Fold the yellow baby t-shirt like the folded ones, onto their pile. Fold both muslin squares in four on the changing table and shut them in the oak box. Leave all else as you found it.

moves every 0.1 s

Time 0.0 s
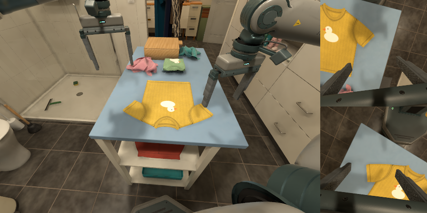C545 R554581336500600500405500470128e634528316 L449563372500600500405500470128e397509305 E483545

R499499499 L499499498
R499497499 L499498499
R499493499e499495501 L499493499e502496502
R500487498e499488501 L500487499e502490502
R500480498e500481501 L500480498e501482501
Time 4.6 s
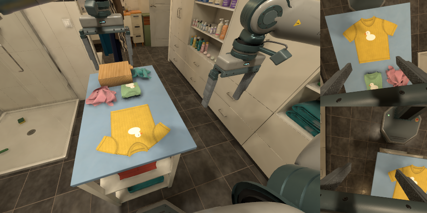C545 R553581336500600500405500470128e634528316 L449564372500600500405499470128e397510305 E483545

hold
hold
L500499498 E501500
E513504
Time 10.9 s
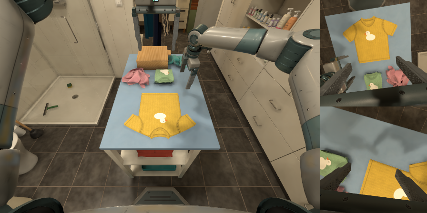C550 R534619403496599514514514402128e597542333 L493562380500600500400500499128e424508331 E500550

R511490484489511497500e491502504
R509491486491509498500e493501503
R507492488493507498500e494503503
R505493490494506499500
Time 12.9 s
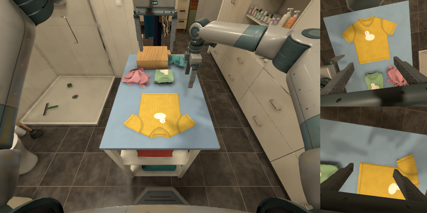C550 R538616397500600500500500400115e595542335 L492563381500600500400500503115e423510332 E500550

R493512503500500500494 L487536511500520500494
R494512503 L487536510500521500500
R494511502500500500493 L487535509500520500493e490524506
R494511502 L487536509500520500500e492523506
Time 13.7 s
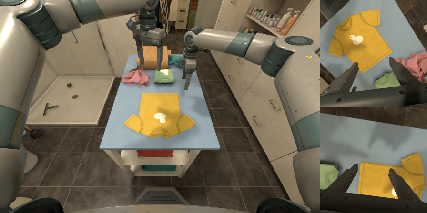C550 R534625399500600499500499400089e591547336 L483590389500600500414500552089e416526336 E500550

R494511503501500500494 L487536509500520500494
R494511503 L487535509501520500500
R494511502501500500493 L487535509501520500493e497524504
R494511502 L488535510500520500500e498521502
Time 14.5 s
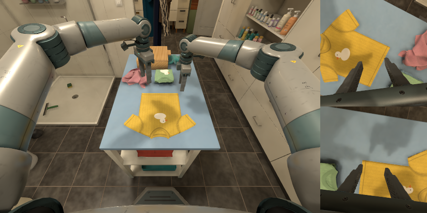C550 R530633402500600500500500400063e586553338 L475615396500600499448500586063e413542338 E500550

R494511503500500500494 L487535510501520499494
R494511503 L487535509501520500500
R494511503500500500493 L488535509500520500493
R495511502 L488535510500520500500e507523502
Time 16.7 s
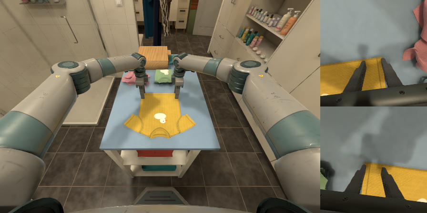C550 R525657406500600500500500400044e573568339 L466657406500600500500500600044e418568338 E500550

hold
L500498498
R500499499
hold
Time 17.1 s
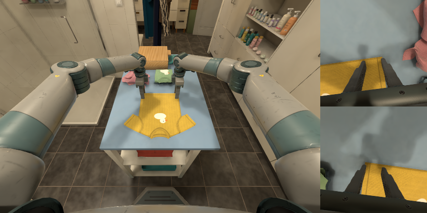C550 R525657407500600500500500400044e574567339 L466657406500600500500500600044e418568338 E500550

R500500499
R501502498 L500501498
R502504498 L499503498
hold
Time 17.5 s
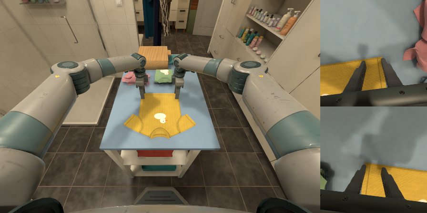C550 R525658406500600500500500400044e574568339 L466658406500600500500500600044e418568338 E500550

L499502499
L500500499
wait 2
R501500499 L500500498
R501501499
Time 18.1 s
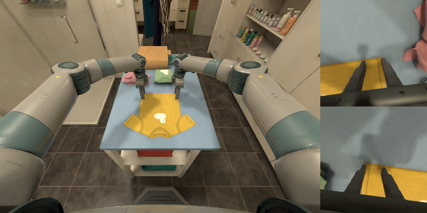C550 R525659406500600500500500400044e574568339 L466658406500600500500500600044e418569338 E500550

hold
L500500499
hold
L500500499
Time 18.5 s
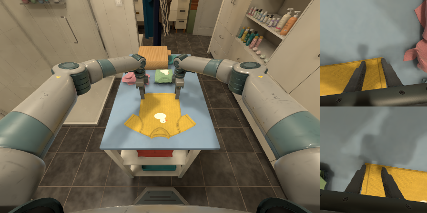C550 R525659407500600500500500400044e574569339 L466659406500600500500500600044e418569338 E500550

hold
hold
hold
R500501498 L500500499
R500502498 L500501499
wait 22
R500502498500500500495 L500501499500500500495
hold
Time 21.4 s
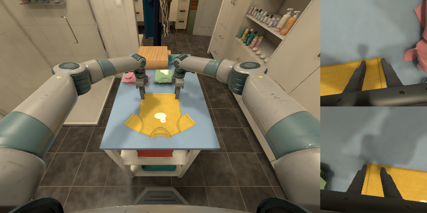C550 R525659407500600500500500400039e574569340 L466659406500600500500500600039e418569339 E500550

hold
hold
R500502499500500500496 L500501498500500500496
hold
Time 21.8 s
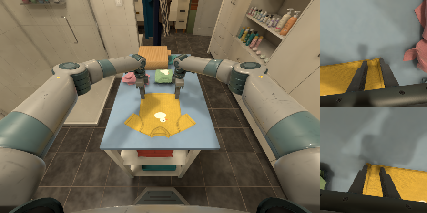C550 R525659407500600500500500400036e574569340 L466659406500600500500500600035e418569339 E500550

hold
hold
R500502498499500500495 L499501498500500500495
hold
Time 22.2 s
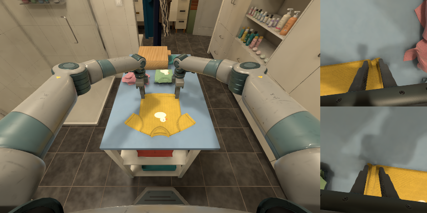C550 R525659407500600500500500400031e574569340 L466659406500600500500500600030e418569338 E500550

hold
L500501499
R500502498500500500496 L500501499499500500496
hold
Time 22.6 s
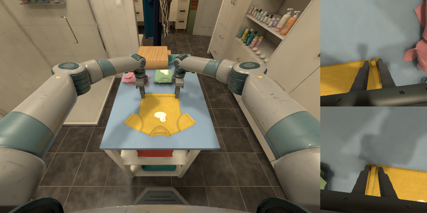C550 R525659407500600500500500400027e573569340 L466659406500600500500500600026e418569338 E500550

hold
hold
R500502498500500500495 L500501498500500501496
hold
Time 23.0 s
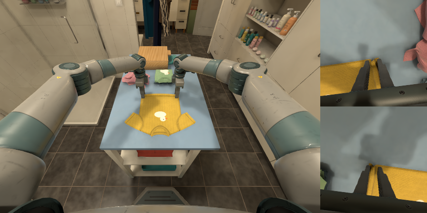C550 R525659407500600500500500400022e574569340 L466659406500600500500500600022e418569338 E500550

hold
L500501498500500500500
R500502498500500500496 L500501498500500500495
hold
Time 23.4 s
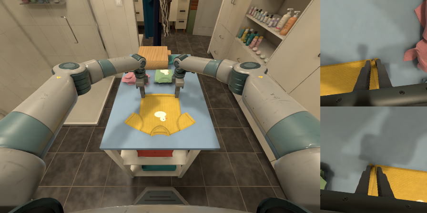C550 R525659407500600500500500400018e574569340 L466659406500600500500500600017e418569338 E500550

hold
hold
R500502498499500500495 L499501499500500500496
hold
R500502498499500500493 L499501499500500500493
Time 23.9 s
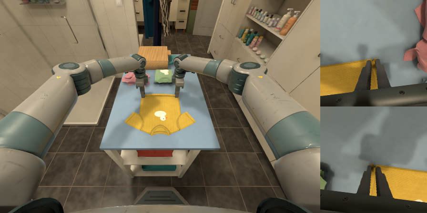C550 R525659407500600500500500400013e573569340 L466659406500600500500500600013e418569338 E500550

R500502498500499499493 L500501498500500500493
L500501498
hold
R501502498500500500500
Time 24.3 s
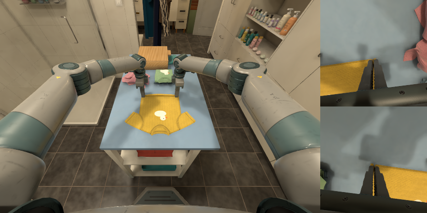C550 R525659407501600500501500400005e573569340 L466659406500600500499500600004e418569338 E500550

hold
hold
hold
hold
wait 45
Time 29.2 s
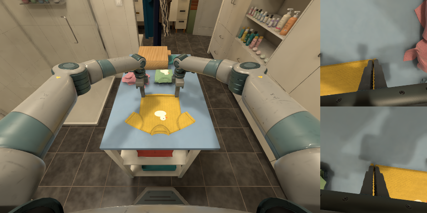C550 R525659407500600500501500400005e574569340 L466659406500600500499500600004e418569338 E500550

R500492498 L500491498
R500481498e498489502 L500481498e501488503
R500471499e501483502 L500471499
R499468499e500482502 L501469499
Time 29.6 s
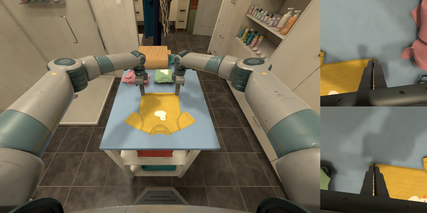C550 R525653406500600500501500400005e575565339 L466653406500600500500500600004e417565338 E500550

R499477498 L500476498
R499487498
hold
R500499499
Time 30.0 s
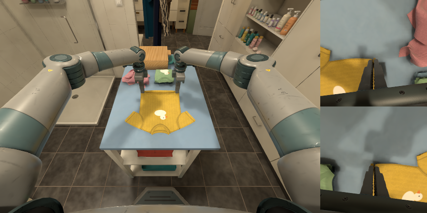C550 R525649407500600500501500400005e576562340 L466649406500600500500500600004e416562339 E500550

hold
hold
hold
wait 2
R500486497 L500486497
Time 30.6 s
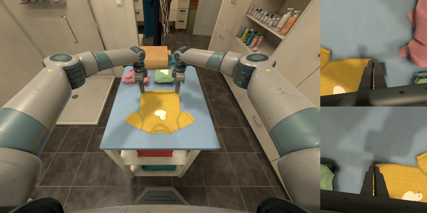C550 R525649407500600500501500400005e576562340 L466649406500600500500500600004e416562339 E500550

R500472496 L500472496
R501460495 L500460495
R501457494 L500457494
R501458493e504477500 L500458493
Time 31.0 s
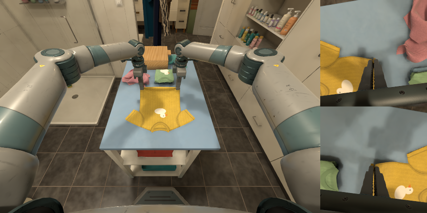C550 R525640405500600500501500400005e579556339 L466640405500600500500500600004e413556338 E500550

R500458494 L499458494
R500459495 L499459495
R500459495 L500458496e502476500
R501458497 L500459497
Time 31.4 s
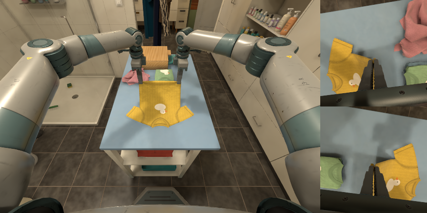C550 R525625404500600500501500400005e581548339 L466625404500600500499500600004e410549338 E500550

R501458499 L500458498
R500459502501500500500 L500459502501500500500
R500460506503500500500e493479500 L500460505503500500500
R499461509504500500500e492478499 L500461509504500500500
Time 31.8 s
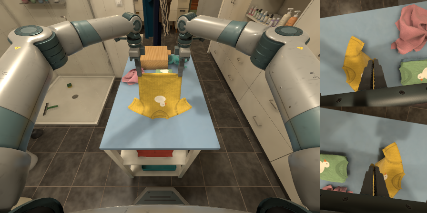C550 R525612405500600501501501400005e581541339 L466612404500600501499499600004e410541337 E500550

R500460512505500500500 L500461511505500500500
R500461513505500500500 L500460513505500500500
R500461514505500500500 L500461514505500500500
R500462514505500500500 L500461515505500500500
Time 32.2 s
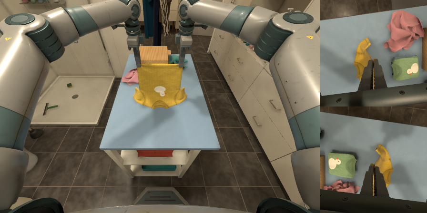C550 R525598410500600507501507400005e579534338 L466598409500600507500493600004e412534337 E500550

R500461514505500500500 L499462515505500501500
R500461514506500500500 L500461515506500500500e516480500
R500461514506500500500 L500461514506500500500
R500461514506501500500 L500460514506500500500
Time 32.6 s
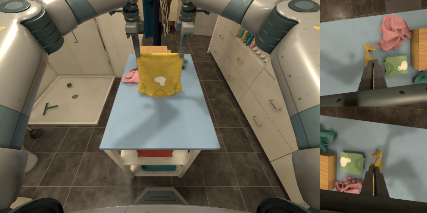C550 R525585415500599513501513401005e576527337 L466585414500599513499487599004e416527336 E500550

R500463513505500499500 L500463513505500500500
R500473509 L500474509
R500486504502500499500e488493500 L500486504
hold
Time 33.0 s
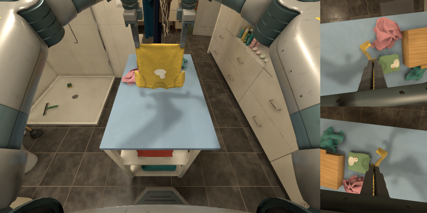C550 R525575419500599517501517401005e572523337 L466576418500599517500483599004e419523336 E500550

hold
hold
hold
hold
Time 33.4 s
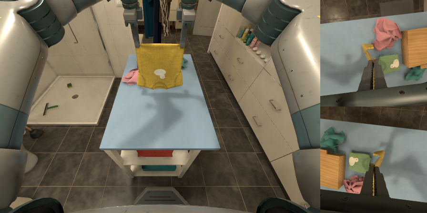C550 R525575419501598518501518402005e572522337 L466575419500599517499483599004e419523336 E500550

hold
R500500498 L499500497
hold
hold
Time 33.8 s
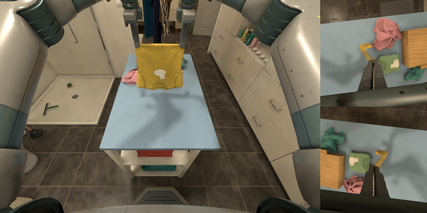C550 R525576419501598518501518402005e572522337 L465576418500599517500483599004e419523336 E500550

L500499498
hold
hold
hold
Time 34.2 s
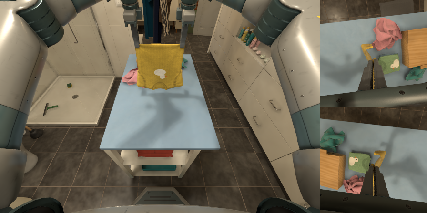C550 R525576419501598518501518402005e572522337 L465576418500599517499483599004e419523336 E500550

hold
hold
hold
hold
